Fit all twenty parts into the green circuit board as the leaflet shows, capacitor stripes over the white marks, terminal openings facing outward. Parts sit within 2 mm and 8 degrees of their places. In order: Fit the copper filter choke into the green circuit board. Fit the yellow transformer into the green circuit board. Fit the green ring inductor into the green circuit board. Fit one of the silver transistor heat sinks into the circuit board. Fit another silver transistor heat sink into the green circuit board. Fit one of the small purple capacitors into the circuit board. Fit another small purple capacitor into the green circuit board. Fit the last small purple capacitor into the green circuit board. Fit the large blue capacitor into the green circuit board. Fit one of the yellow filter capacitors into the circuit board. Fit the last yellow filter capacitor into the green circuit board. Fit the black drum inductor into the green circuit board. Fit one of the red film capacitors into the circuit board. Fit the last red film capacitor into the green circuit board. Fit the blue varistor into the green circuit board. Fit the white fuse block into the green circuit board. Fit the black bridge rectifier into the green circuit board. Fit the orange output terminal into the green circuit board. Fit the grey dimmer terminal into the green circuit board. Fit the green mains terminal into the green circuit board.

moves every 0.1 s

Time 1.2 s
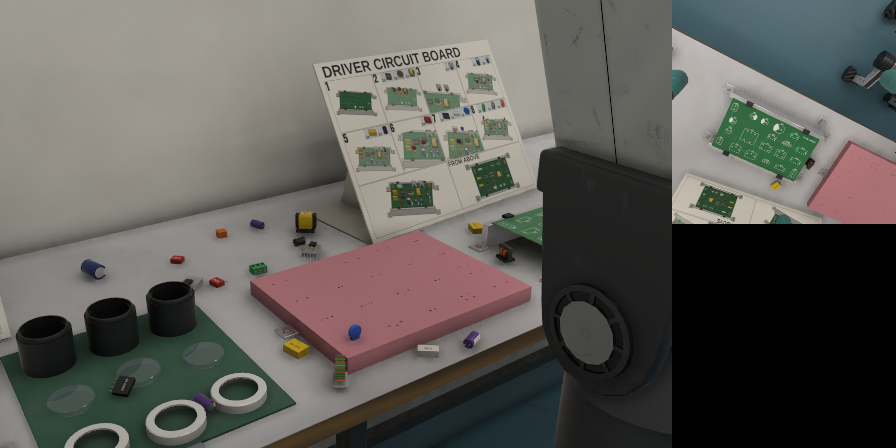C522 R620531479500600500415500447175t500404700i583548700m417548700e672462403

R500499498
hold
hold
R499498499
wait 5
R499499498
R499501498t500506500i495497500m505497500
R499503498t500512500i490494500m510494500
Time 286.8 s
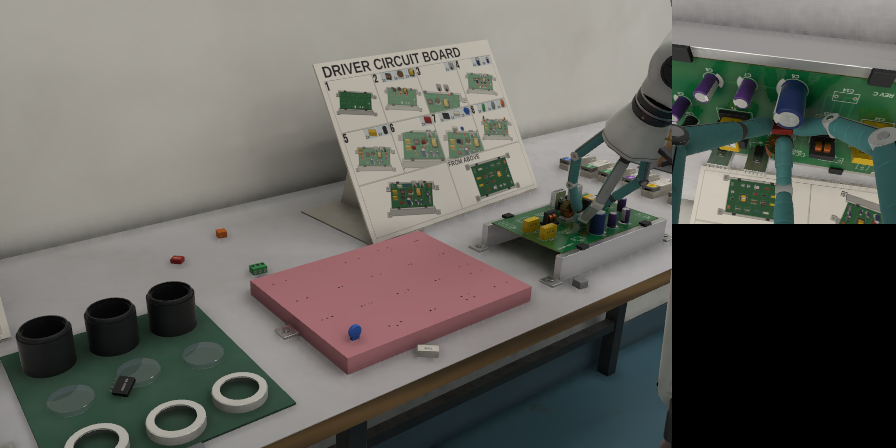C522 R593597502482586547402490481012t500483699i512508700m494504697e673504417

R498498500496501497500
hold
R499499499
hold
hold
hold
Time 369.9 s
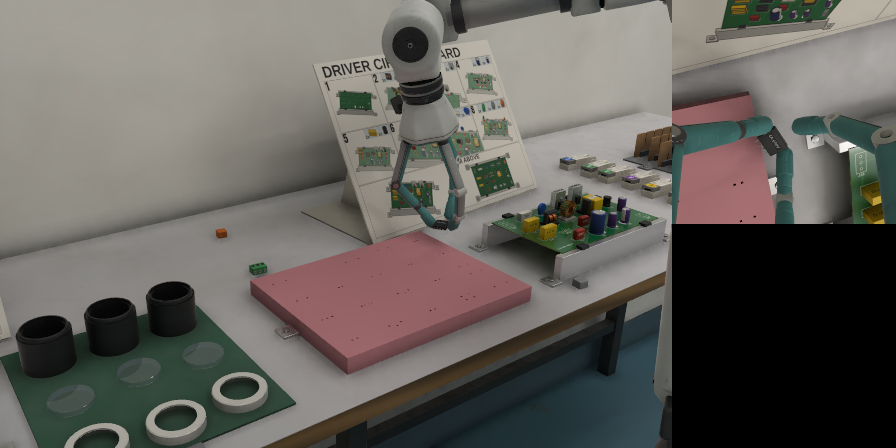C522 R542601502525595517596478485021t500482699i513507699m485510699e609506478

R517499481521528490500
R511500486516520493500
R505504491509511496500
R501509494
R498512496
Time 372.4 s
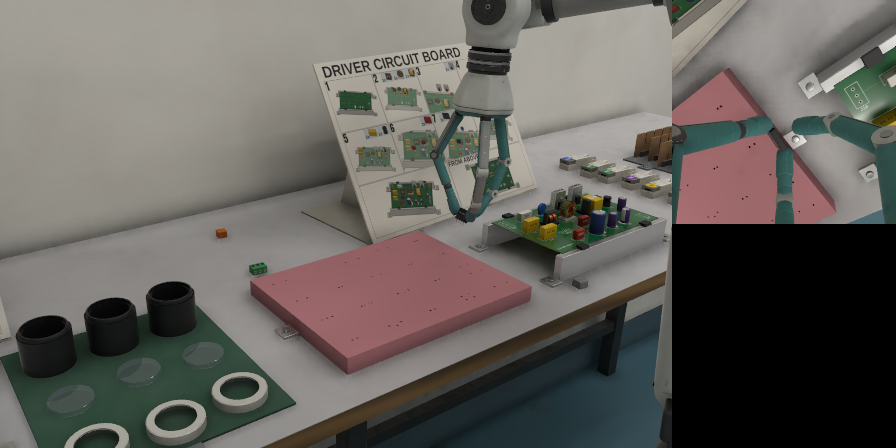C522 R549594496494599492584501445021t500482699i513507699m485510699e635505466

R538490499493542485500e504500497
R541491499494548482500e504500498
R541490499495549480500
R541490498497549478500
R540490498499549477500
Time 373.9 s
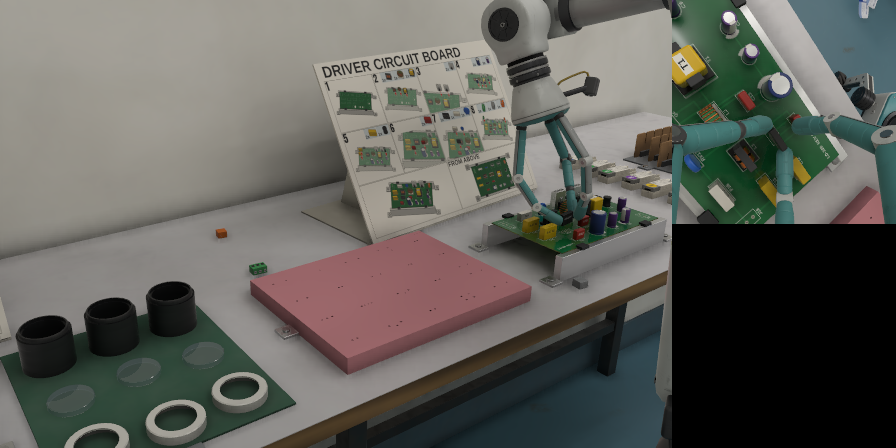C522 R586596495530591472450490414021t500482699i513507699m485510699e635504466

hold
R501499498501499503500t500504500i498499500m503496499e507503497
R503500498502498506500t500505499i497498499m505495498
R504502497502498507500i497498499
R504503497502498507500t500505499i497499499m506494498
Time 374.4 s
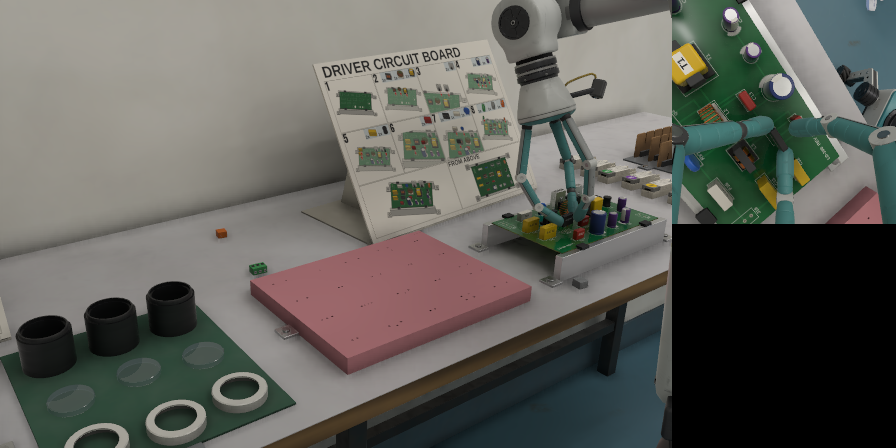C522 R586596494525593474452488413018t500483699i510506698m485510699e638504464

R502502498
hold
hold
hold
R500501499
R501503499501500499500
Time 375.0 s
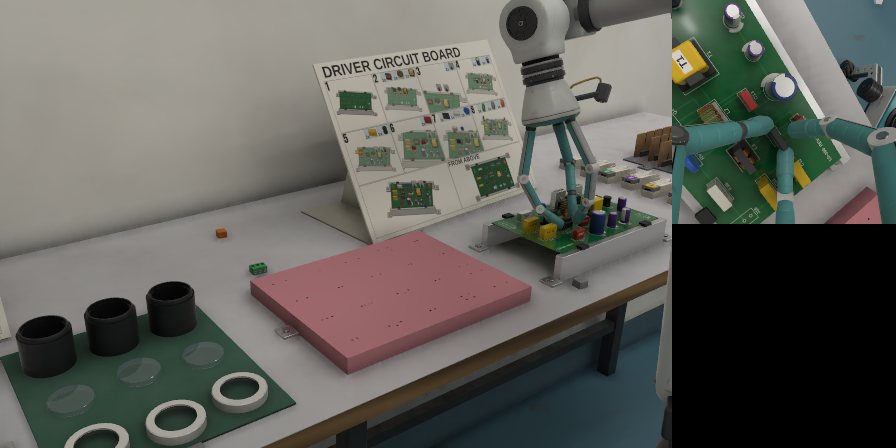C522 R586598495523594474453488413017t500483700i509506698m485510699e640504462

R501503499m504493498
hold
hold
hold
hold
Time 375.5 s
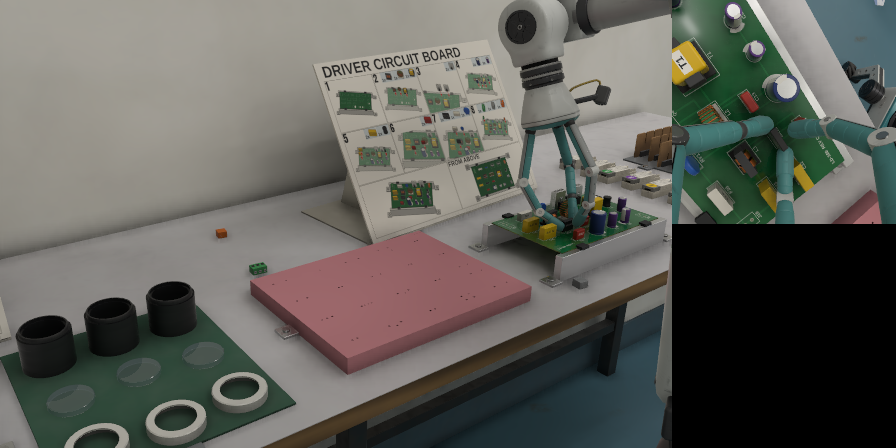C522 R586598495523594475453489413017t500483700i509506698m485510699e639504463

hold
R501499499
hold
hold
hold
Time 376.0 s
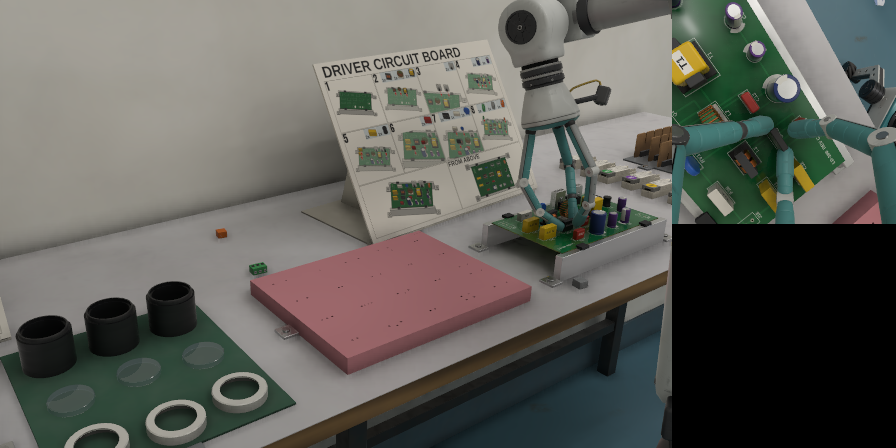C522 R586599495523594475453489413017t500483700i509506698m485510699e640504463

Rt500504499m503495499
Rt500501500m501498500
Rt500499500i501500500m499500500
R500498498t500498500i501501500m499500500
Rt500498500i502501500m498501500
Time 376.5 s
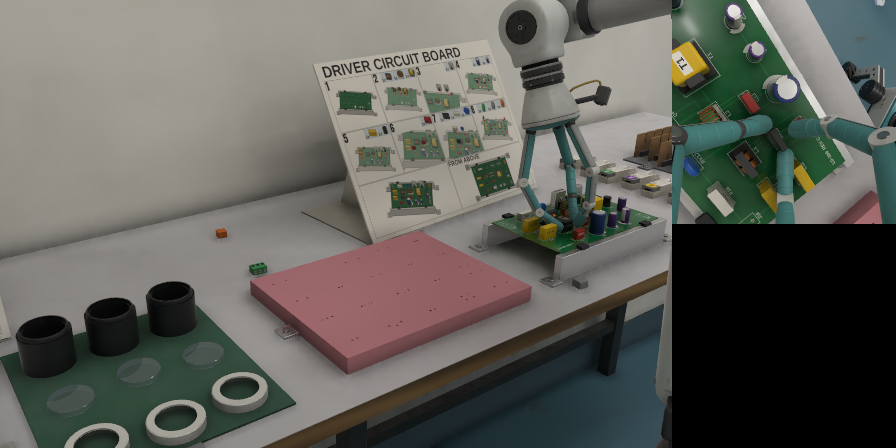C522 R587599495523594475453489413020t500481700i509506698m484511700e640504463

Rt500498500i503502500
Rt500497500i503502500m497501500
hold
hold
hold
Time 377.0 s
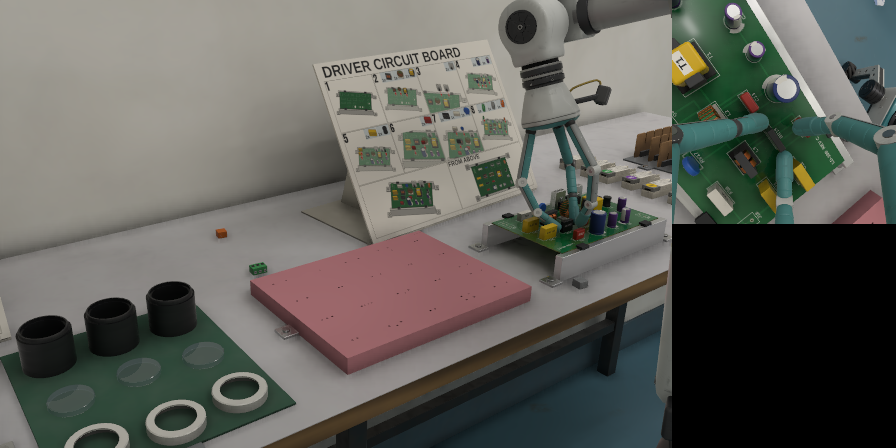C522 R586598495523594475453489413027t500478700i513508698m481512700e640504463

Ri503501501m500500499
Ri504502501m501499500
Rt500501500i504502501
R501499498i503502501
Ri502501501
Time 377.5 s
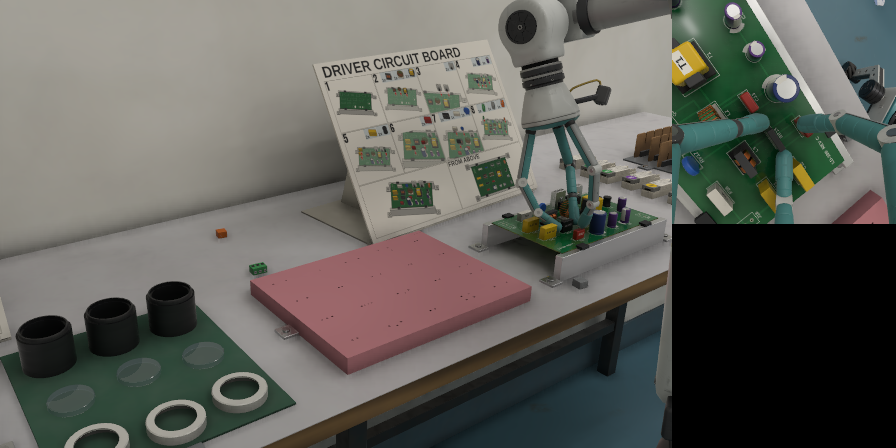C522 R587599495523594475453489413029t500479700i517510699m482511700e640504463

hold
hold
R500489499i501500500
R499480499
R497471498501499500500
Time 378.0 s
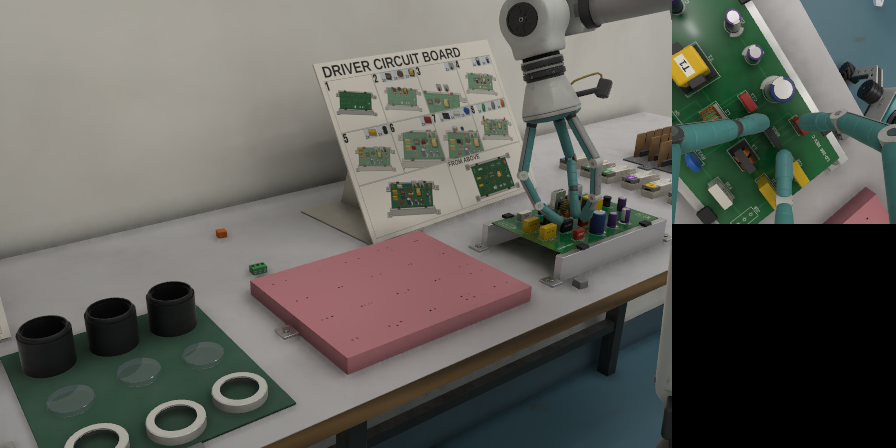C522 R586595495523594475453489412030t500479700i519511699m482511700e640504462

R493469497501498501500t500502500i499500500m501499500
R482477495501496502500t500501500
R469489494502494503500
R452499492503492505500
R439505490503489506500
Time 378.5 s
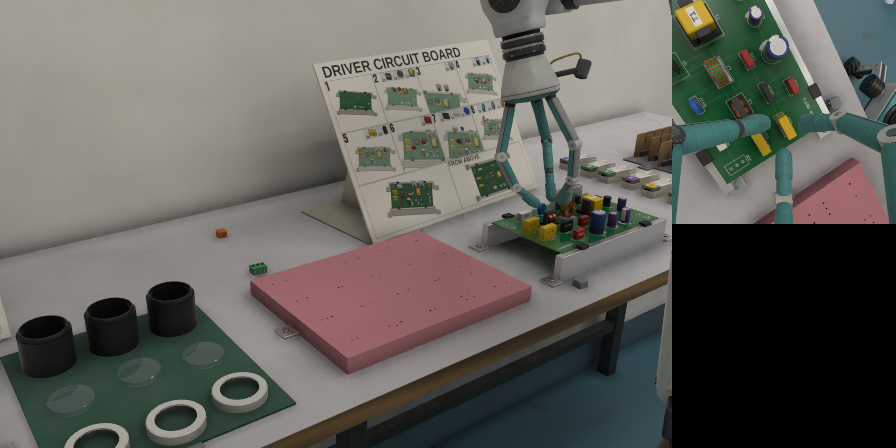C522 R574589493521596480461490409028t500480700i518510699m483510700e637503464

R431507488504488507500
R427507488505487508500
R426507487505487508500
R426507487505487508500
R426508490505487507500
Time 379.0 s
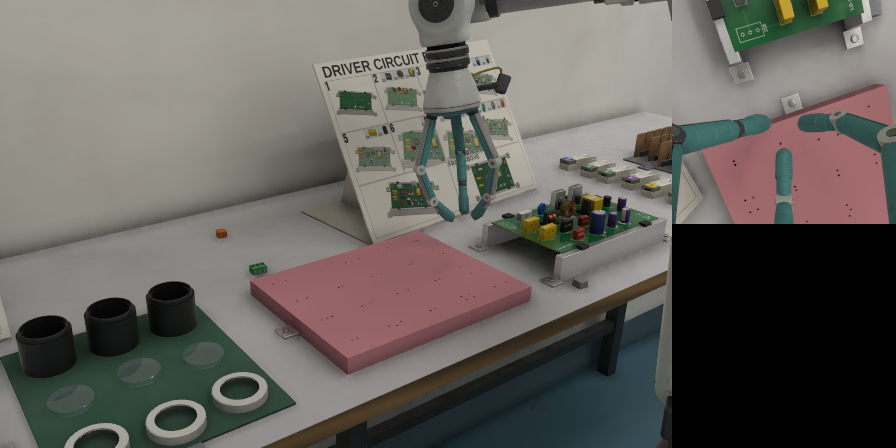C522 R542593489514599490480493402028t500480700i518510699m483510700e619506474

R427508494506487507500e449505518
R428507498506486507500e446501516
R430506501506486506500e446501513
R433506506506487506500
R435507510507487506500
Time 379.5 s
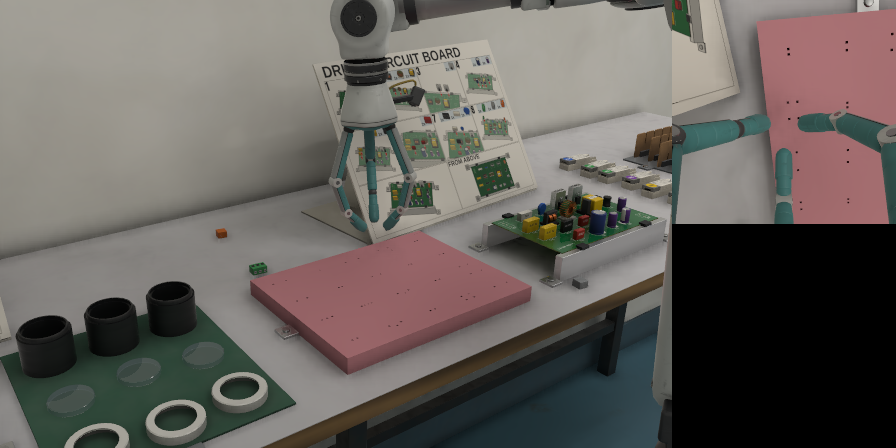C522 R510597490506600500501500400028t500480700i518510699m483510700e595507481

R439507514507487505500
R441506517507487505500
R444506519507488505500
R447506521507488505500
R449506523507488504500
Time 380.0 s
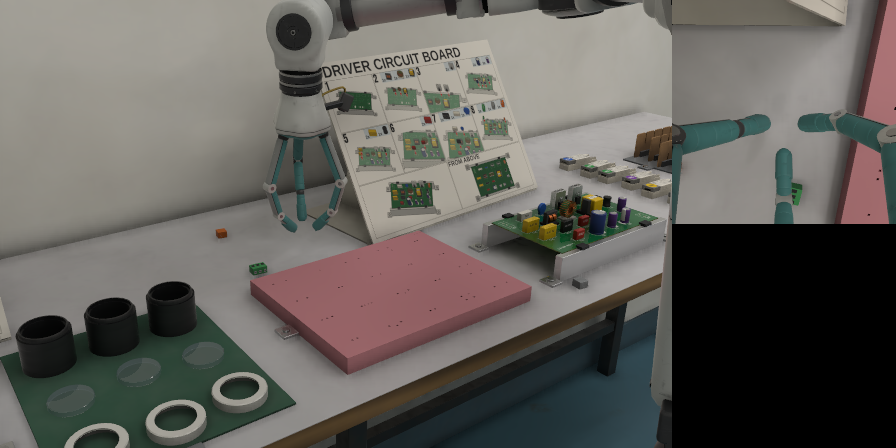C522 R484600499499600510520510402028t500480700i518510699m483510700e574510482

R450506524507489503500
R449506524507489503500
R450506524507489503500
R450506524508489504500
R452506523508489503500e456507485
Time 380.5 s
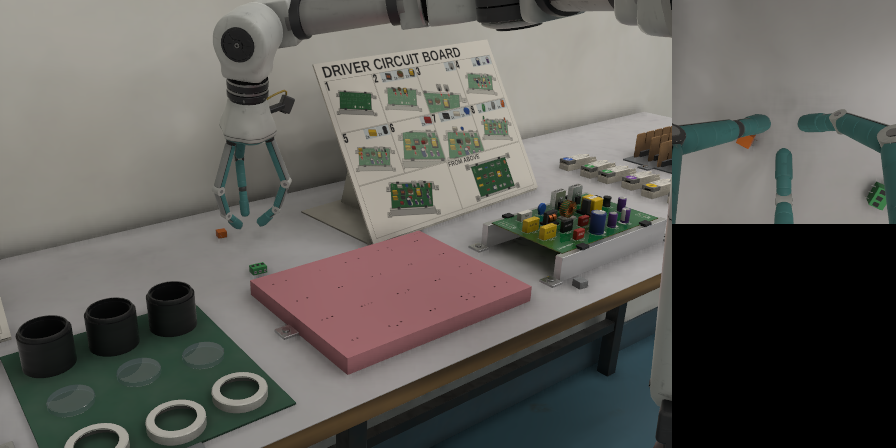C522 R464603510493598518534519408028t500480700i518510699m483510700e555513478

R460505519507491503500e461506486
R470503514505493502500
R483501507
R493499503502498501500
hold
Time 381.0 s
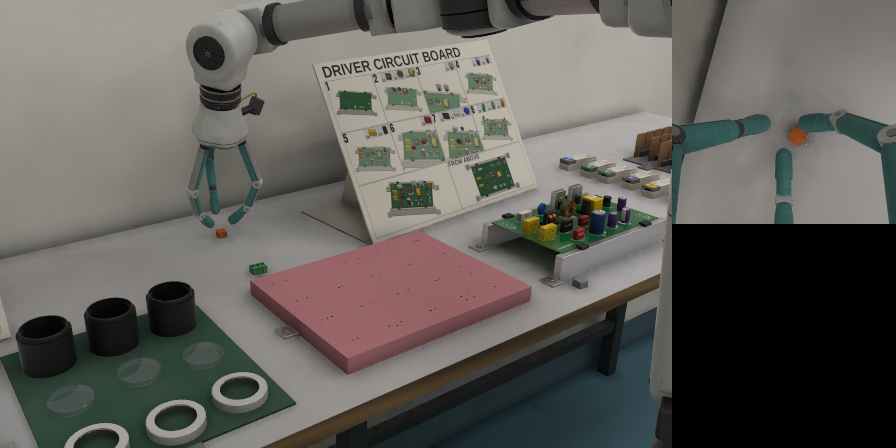C522 R451605517489597523542525413028t500480700i518510699m483510700e543514474

hold
hold
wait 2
R501498497
hold
hold
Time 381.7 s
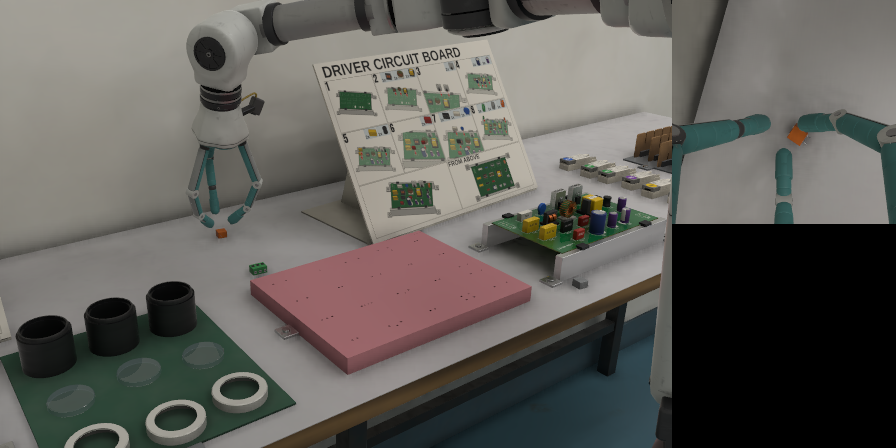C522 R451605516489597523542526413028t500480700i518510699m483510700e543514474

hold
R500504499
R500509499
R500513498500501500500
R500511498t500504500i498498500m503499500
R501506498t500506500i496497500m505497500
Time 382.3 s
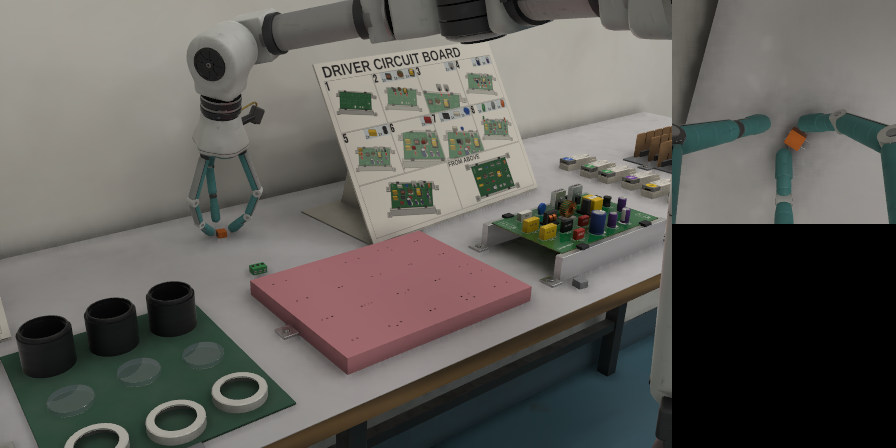C522 R451609516489597523541526413026t500481700i517510699m483510700e542516473

Rt500506500
Rt500505500i496498500m505497500
Rt500502500i499500500m501499500
Rt500502499i498499499m503499499
Ri496498500m502499500
